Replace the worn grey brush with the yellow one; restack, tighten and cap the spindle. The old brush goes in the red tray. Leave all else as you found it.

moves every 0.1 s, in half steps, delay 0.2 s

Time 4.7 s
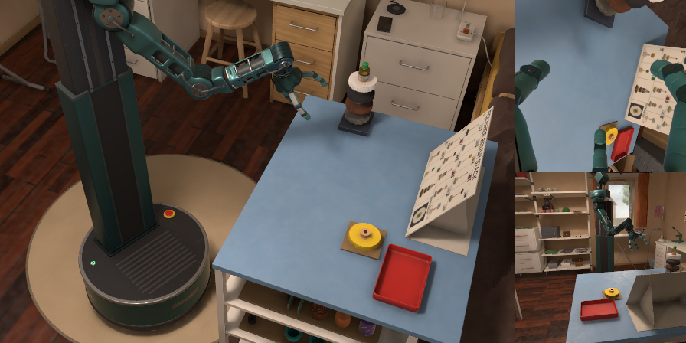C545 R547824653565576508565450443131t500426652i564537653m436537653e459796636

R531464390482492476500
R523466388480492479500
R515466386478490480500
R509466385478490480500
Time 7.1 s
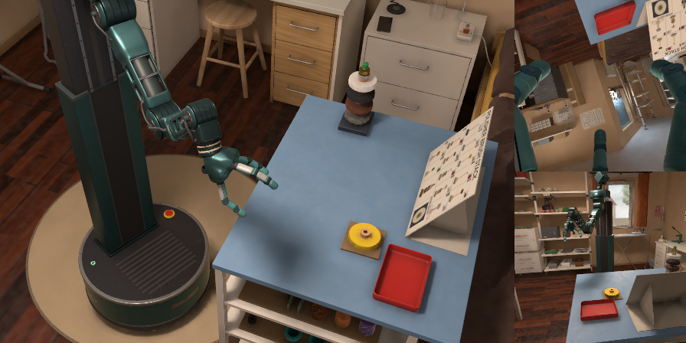C545 R500790517577560480561440552131t500426652i564537653m436537653e438788581

R395496445484498524500
R392496451486498525500
R390496457488498525500
R387494460490500526500
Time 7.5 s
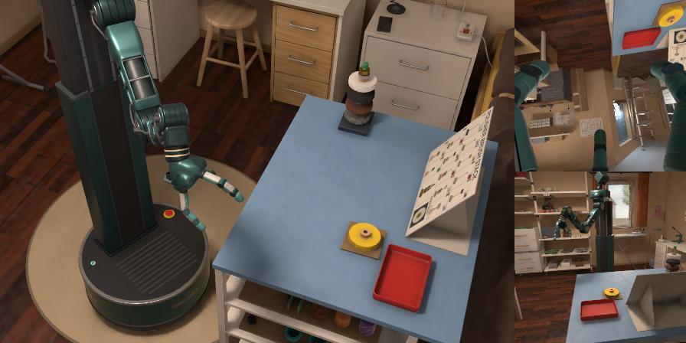C545 R477789505567570474568458560131t500426652i564537653m436537653e430787575

R385494465490500526500
R384496471492500527500
R385496476495500528500
R385494480495500528500
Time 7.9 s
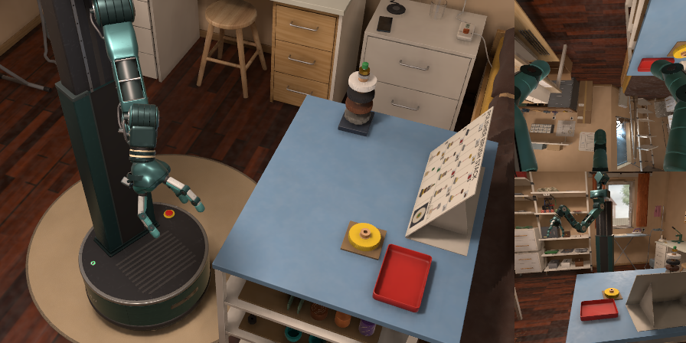C545 R451787497552579469574476563131t500426652i564537653m436537653e421786571

R383494486497500529500
R383494492500502528500
R383492497500502528500
R383492503502502529500
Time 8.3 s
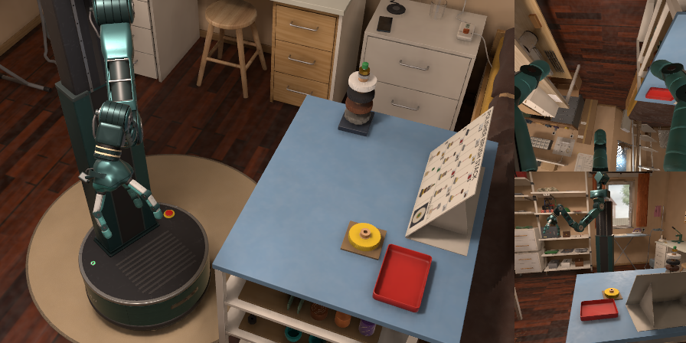C545 R428786493536587467577492563131t500426652i564537653m436537653e415784568

R381490507504504527500
R390490510505504526500
R402492513504504523500
R426494514503502519500
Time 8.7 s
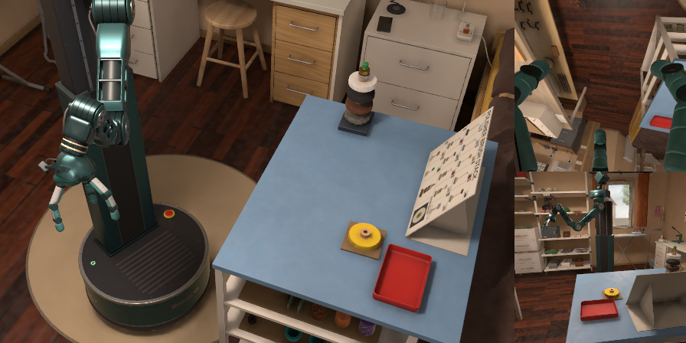C545 R399784495515594469578508562131t500426652i564537653m436537653e404783566

R446496511504502512500
R469498507503502508500
R488500502
hold
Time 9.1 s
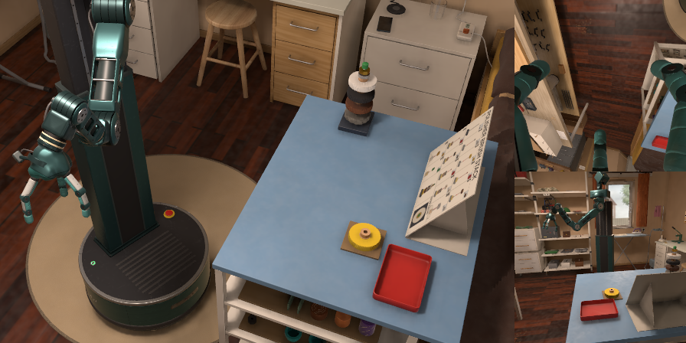C545 R386782497505596471578514561131t500426652i564537653m436537653e399782566

hold
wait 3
R502504501
hold
R500504500
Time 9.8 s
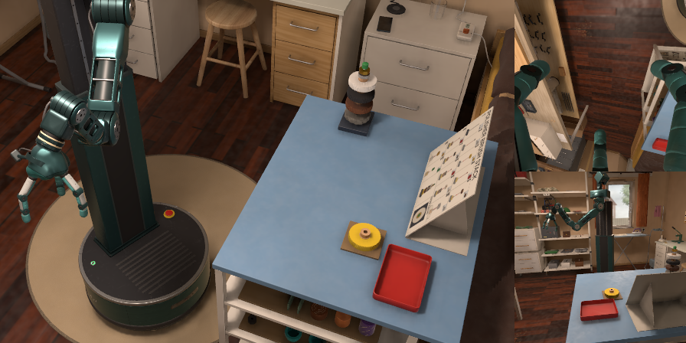C545 R386782497505596471578514561131t500426652i564537653m436537653e399782566

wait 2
E498500
E486500
E465500
E437500
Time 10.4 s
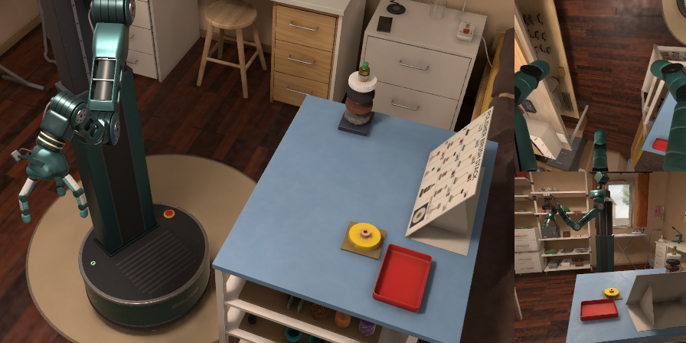C545 R386782497505596471578514561131t500426652i564537653m436537653e399782566

E408500
E382500
E361500
E344500
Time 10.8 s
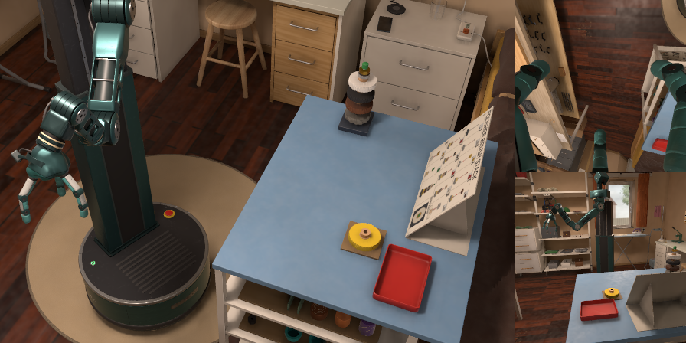C545 R386782497505596471578514561131t500426652i564537653m436537653e399782566

E334500
E331500
E334500
E344500
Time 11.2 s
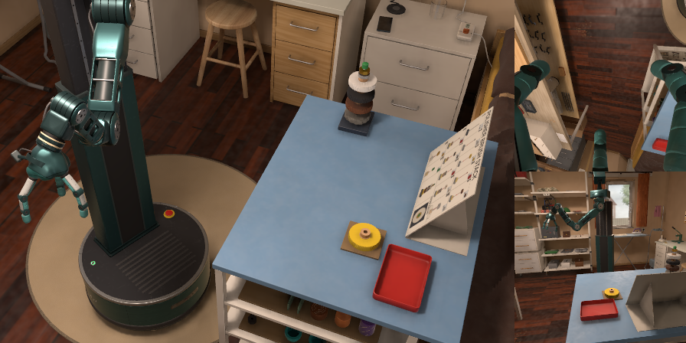C545 R386782497505596471578514561131t500426652i564537653m436537653e399782566

E359500
E381500
E407500
E437500
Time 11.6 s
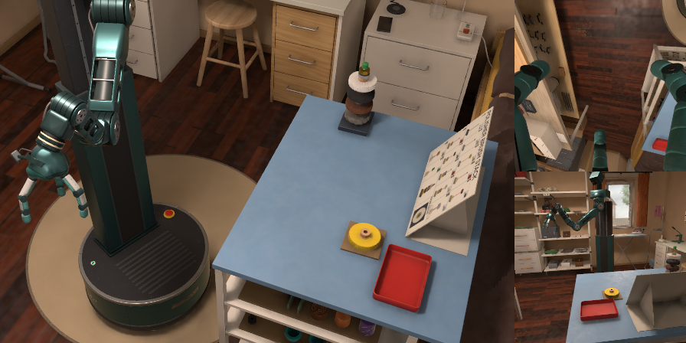C545 R386782497505596471578514561131t500426652i564537653m436537653e399782566

hold
hold
hold
hold
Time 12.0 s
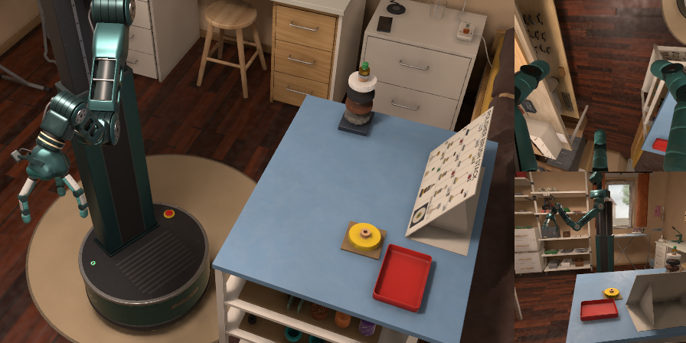C545 R386782497505596471578514561131t500426652i564537653m436537653e399782566

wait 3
B500500501
B500500505
B500500512
B500500519
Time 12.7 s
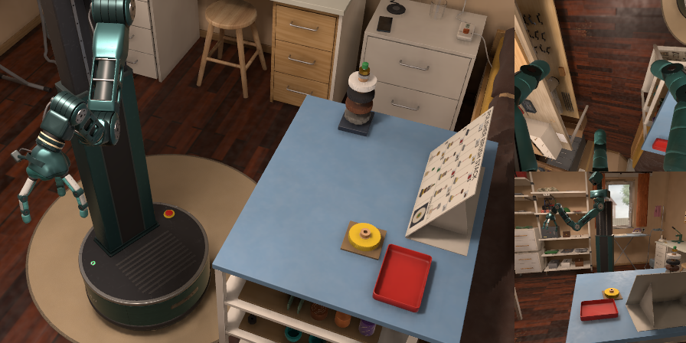C545 R386782497505596471578514561131t500426652i564537653m436537653e400782566

B500500526
R504502502 B500500532
B499500539
R502502500 B499500544
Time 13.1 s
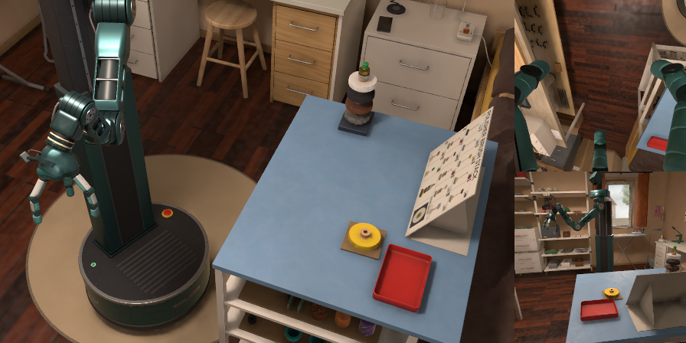C545 R394782497506596472575514565131t500426652i564537653m436537653e404782567

B500500550
B500500556
B499500561
R502502501 B499500565
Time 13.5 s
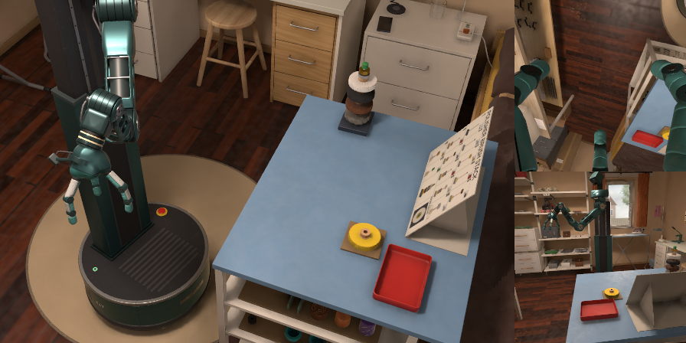C545 R417782500510596473564514575131t500426652i564537653m436537653e418782571

B500500569
B500500573
R502502501 B499500577
B499500579
